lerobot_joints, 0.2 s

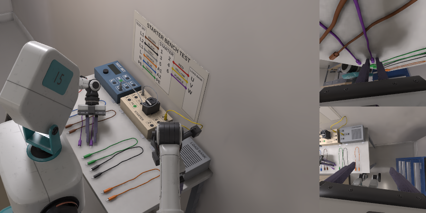R joints 134 55 -87 106 -58 103 -112, 384 -216 404, 22 17 -96, -13 -97 -20, 128. L joints 67 71 -94 79 134 -85 59, 344 328 17, -34 -68 -65, 90 -44 0, 22. Torso joints 393. Base. Camera -58 -731 1309, 43 59 -68, 85 -51 10
{"right_j1.pos": 133.9, "right_j2.pos": 54.5, "right_j3.pos": -87.5, "right_j4.pos": 106.2, "right_j5.pos": -58.5, "right_j6.pos": 102.7, "right_j7.pos": -111.8, "right_grip.pos": 100, "left_j1.pos": 67.4, "left_j2.pos": 70.5, "left_j3.pos": -93.9, "left_j4.pos": 78.8, "left_j5.pos": 134.0, "left_j6.pos": -84.9, "left_j7.pos": 59.3, "left_grip.pos": 17, "t1.pos": 393.1, "forward.pos": 0.0, "left.pos": 0.0, "turn_left.pos": 0.0}

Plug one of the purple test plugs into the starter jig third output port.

{"right_j1.pos": 133.8, "right_j2.pos": 54.5, "right_j3.pos": -87.5, "right_j4.pos": 106.2, "right_j5.pos": -58.5, "right_j6.pos": 102.7, "right_j7.pos": -111.8, "right_grip.pos": 100, "left_j1.pos": 67.3, "left_j2.pos": 70.5, "left_j3.pos": -93.9, "left_j4.pos": 78.7, "left_j5.pos": 134.0, "left_j6.pos": -85.0, "left_j7.pos": 59.3, "left_grip.pos": 0, "t1.pos": 393.1, "forward.pos": 0.0, "left.pos": 0.0, "turn_left.pos": 0.0}
